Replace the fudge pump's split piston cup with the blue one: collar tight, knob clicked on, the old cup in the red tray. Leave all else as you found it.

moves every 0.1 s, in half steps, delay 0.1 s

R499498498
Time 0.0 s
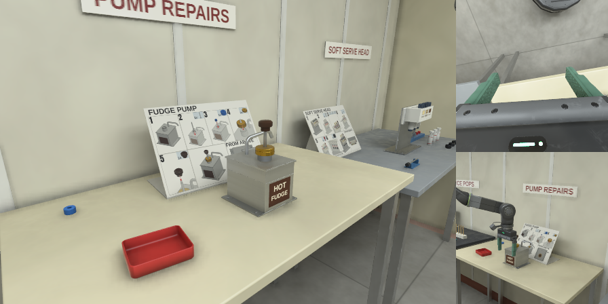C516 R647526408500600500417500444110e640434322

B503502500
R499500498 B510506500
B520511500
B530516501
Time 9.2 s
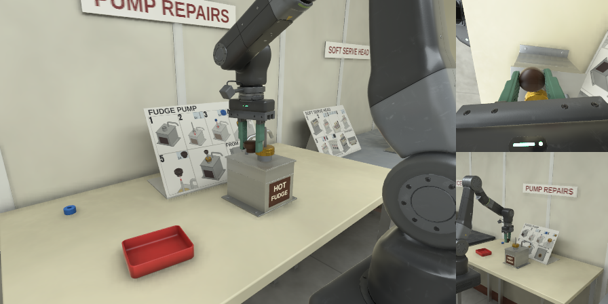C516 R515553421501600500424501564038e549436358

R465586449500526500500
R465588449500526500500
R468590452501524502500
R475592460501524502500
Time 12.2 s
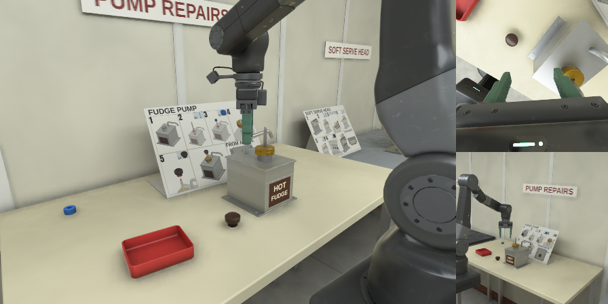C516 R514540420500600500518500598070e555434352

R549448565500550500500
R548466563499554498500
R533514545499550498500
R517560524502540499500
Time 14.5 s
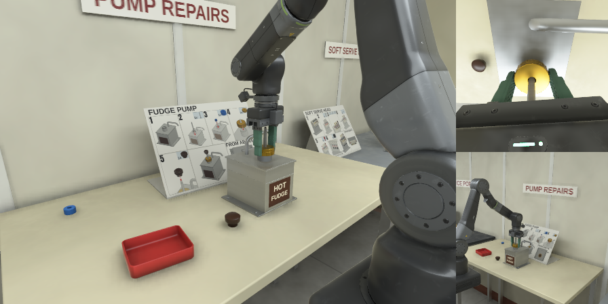C516 R527557438500600500569500572053e549440370

R502498499500412500490
R502498499500392500500
R502498499500388500500
R502498499500390500500
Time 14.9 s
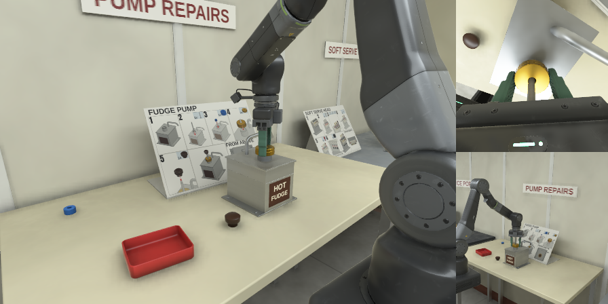C516 R527557438500600500521500598053e549440370

R502498499500392500500
R502498499500390500500
R502498499500390500500
R502498499500390500500
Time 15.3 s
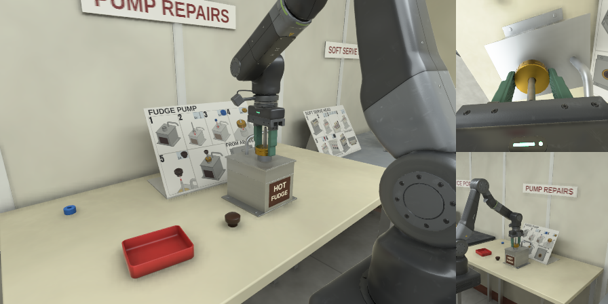C516 R527557438500600500442500582053e549440370

R502498499500390500500
R502498499500392500500
R502498499500392500500
R502498499500390500500
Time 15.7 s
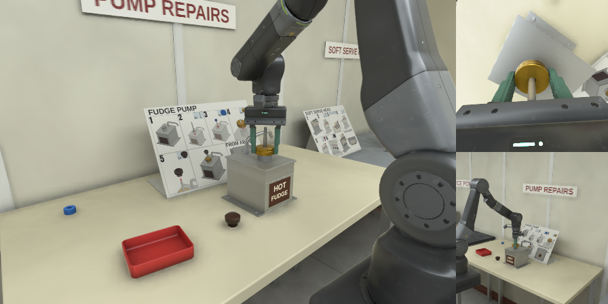C516 R527557438500600500401500513053e550440369

R502498499500390500500
R502498499500390500500
R502498499500390500500
R502498499500392500500
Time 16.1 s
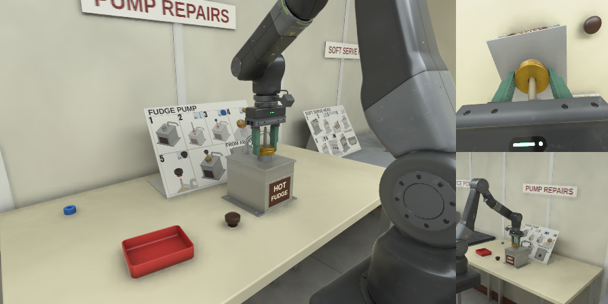C516 R527557438500600501424500435053e550440369

R502498499500392500500
R502498499500390500500
R502498499500390500500
R502498499500390500500
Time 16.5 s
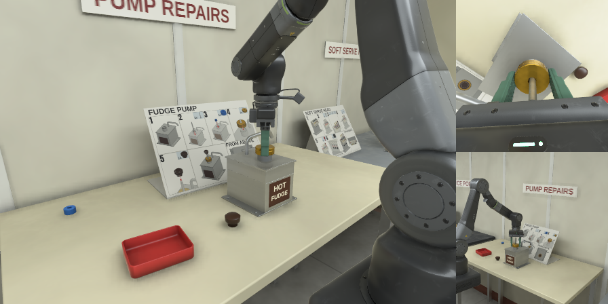C516 R527557438499600500496500400053e550440369

R502498499500390500500
R502498499500392500500
R502498499500392500500
R501498497500390500500
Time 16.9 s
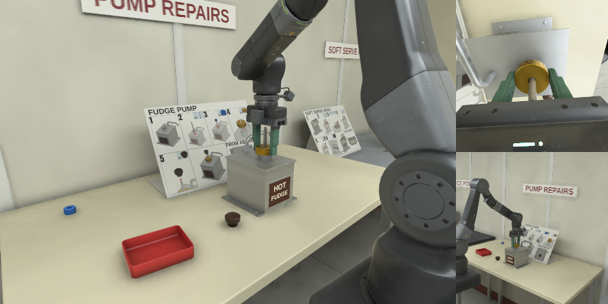C516 R527557438499600500571500430053e550440369

R501498497500390500500
R501498497500390500500
R502498499500398500510
R502498499500436500500
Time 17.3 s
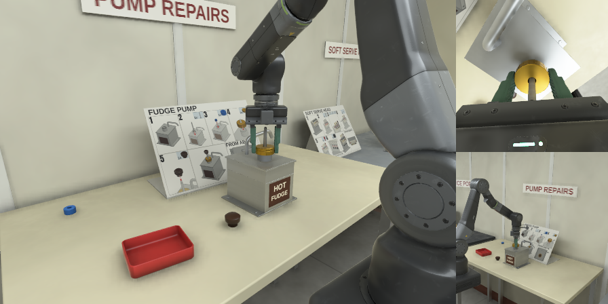C516 R527557438500600500600500505053e550440370

hold
hold
R501500497
hold
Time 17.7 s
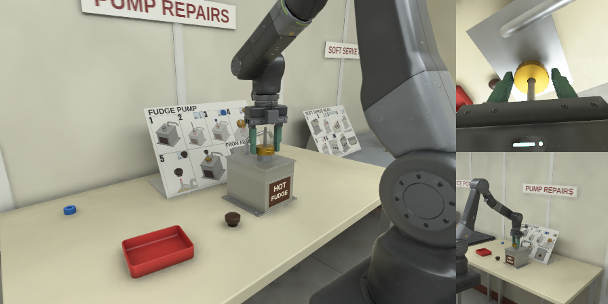C516 R527556438500600499594500533063e550440370

hold
hold
R501498497500542500500
R501498497500586500500
R499498498502602499500
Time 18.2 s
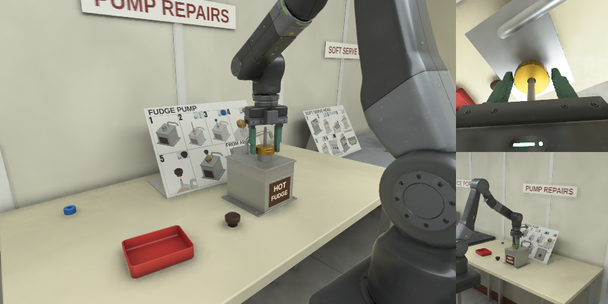C516 R527557438500600499598500521063e550440370

R499498498502602499500
R501498497500602500500
R501500497500602500500
R500500500500602500500
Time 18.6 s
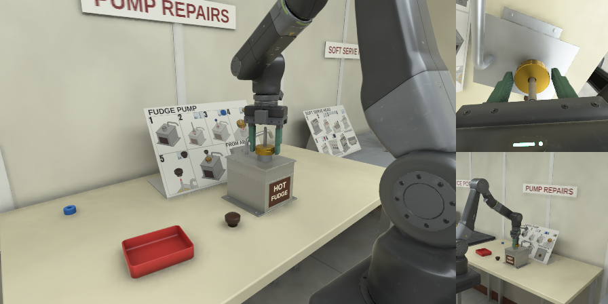C516 R527556438500600500584500446063e550440369

R499498498500602500500
R501498497500604500500
R501498497500604500500
R502500499500602500500
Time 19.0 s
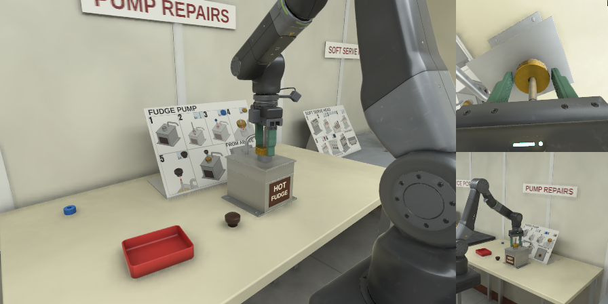C516 R527556438500600500522500403063e550440369

R502500499500602500500
R501498497500602500500
R499498498500602500500
R499498498500602500500
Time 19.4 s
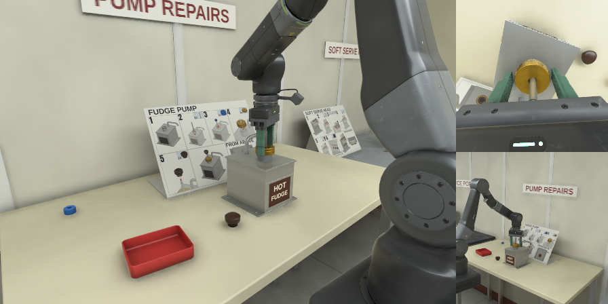C516 R527557438500600500447500415063e550440369

R501500497500602500500
R501498497500602500500
R501498497500596500500
R499498498500560500500
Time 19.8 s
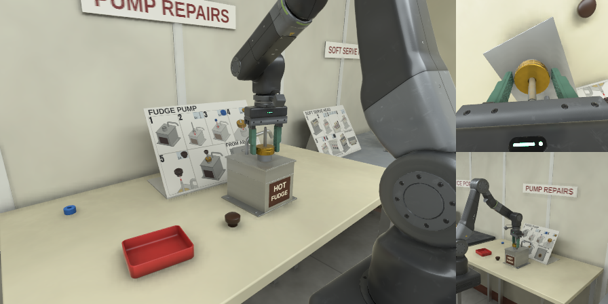C516 R527557438500600500403500476063e550440369

hold
R502500499500504500500
R502500499500500500460
R501498497500500500460
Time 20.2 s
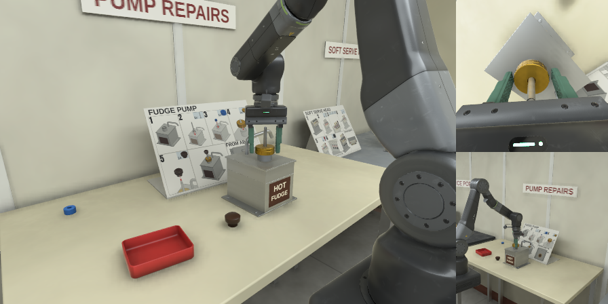C516 R527557438500600500400500503063e550440369

R501498497500500500460
R501498497500500500460
R501498497500492500490
R501498497500456500490
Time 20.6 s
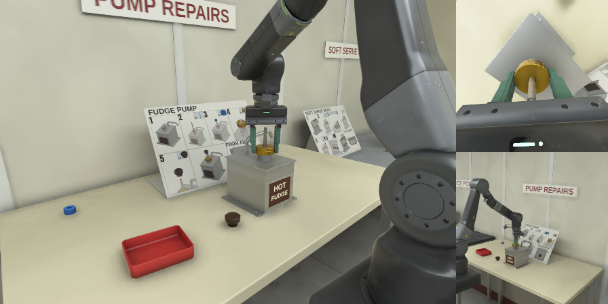C516 R527557438500600500400500503053e550440370

R501498497500418500490
R501498497500400500500
R501498497501398502500
R501498497501398502500
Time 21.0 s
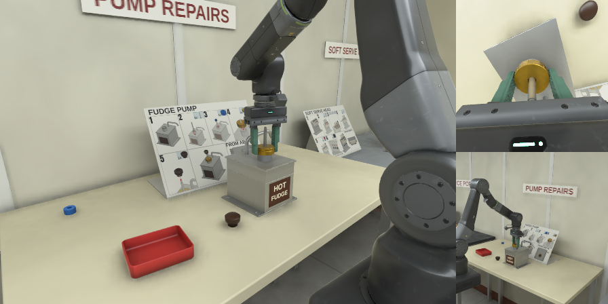C516 R527557438500600500412500453053e550440369

R501498497500398500500
R501498497500398500500
R501498497500396500500
R501498497500396500500
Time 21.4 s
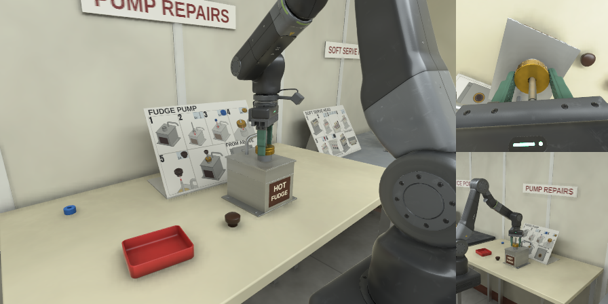C516 R527556438500600500470500405053e550440369

R501498497500398500500
R501498497500398500500
R502498499500398500500
R502498499500398500500
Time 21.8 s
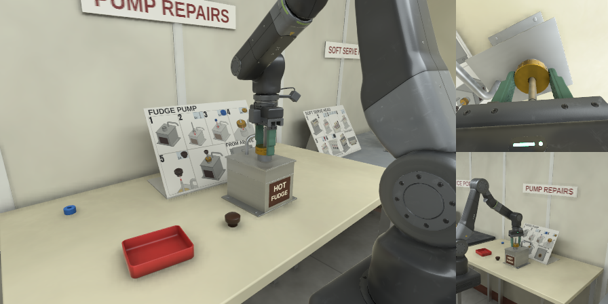C516 R527556438500600500545500411053e550440369

R502498499500398500500
R502498499500396500500
R502498499500396500500
R502498499500398500500
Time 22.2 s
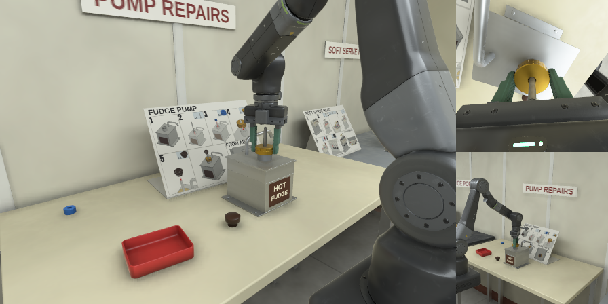C516 R527556438500600500595500469053e550440369

R500498500500406500510
R500498500500440500500
hold
hold
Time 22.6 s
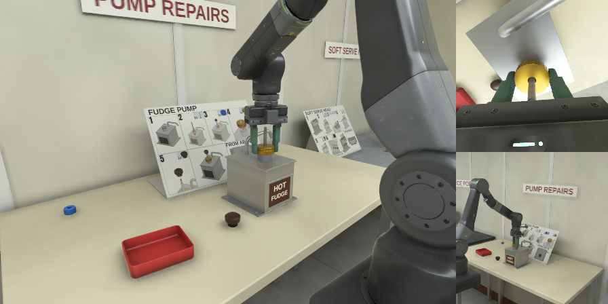C516 R527556438500600500595500532053e550440369

hold
R501500497500500500500
hold
hold
hold
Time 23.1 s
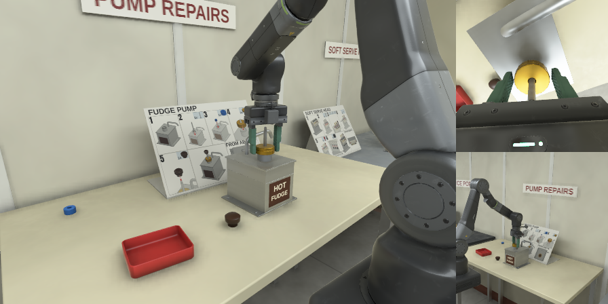C516 R527556438500600500594500533063e550440369

R501498497500544500500
R501498497500586500500
R501498497500602500500
R501500497500602500500
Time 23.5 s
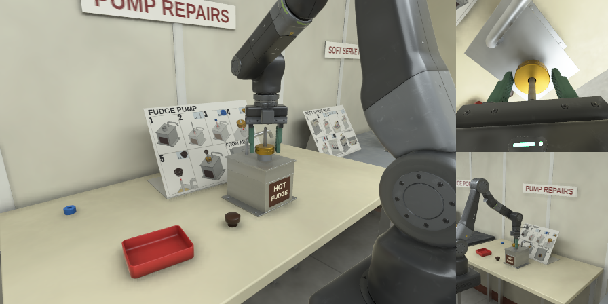C516 R527556438500600500600500492063e550440369

R501500497500602500500
R500498500500602500500
R500498500500604500500
R501498497500604500500
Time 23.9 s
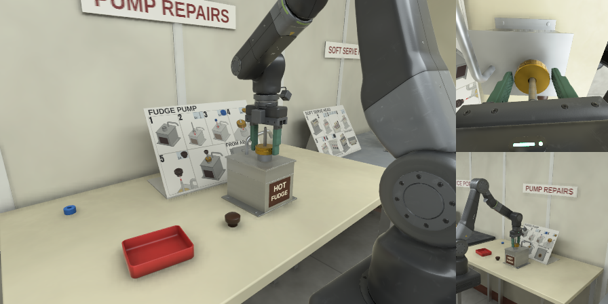C516 R527556438499600500566500424063e550440369

R501500497500602500500
R501498497500602500500
R499498498500602500500
R499498498500602500500
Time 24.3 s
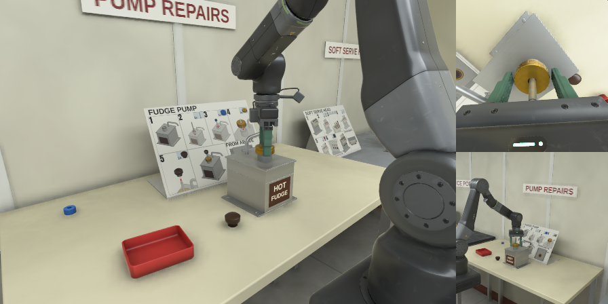C516 R527556438499600500493500400063e550440369

R502500499500602500500
R502500499500602500500
R501498497500602500500
R499498498500604500500
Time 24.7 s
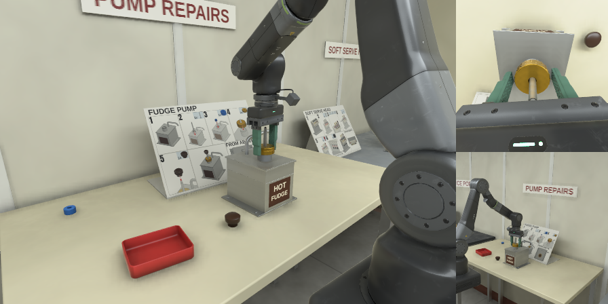C516 R527556438500600500425500433063e550440369

R501498497500604500500
R501500497500596500500
R501500497500558500500
R499498498500520500500
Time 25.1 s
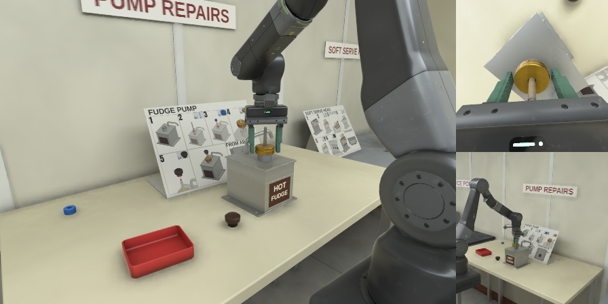C516 R527556438500600500400500499063e550440369

hold
R502498499500500500460
R502500499500500500460
R501500497500500500460
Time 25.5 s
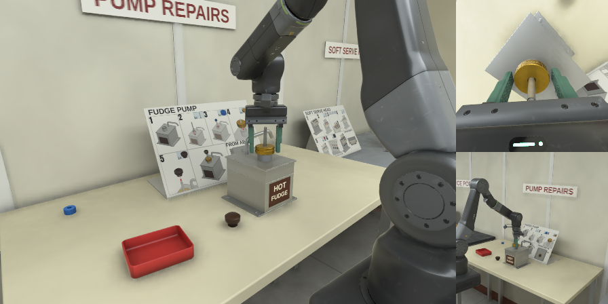C516 R527556438500600500400500503063e550440369

R501498497500498500460
R501498497500492500490
R501498497500456500490
R501498497500418500490
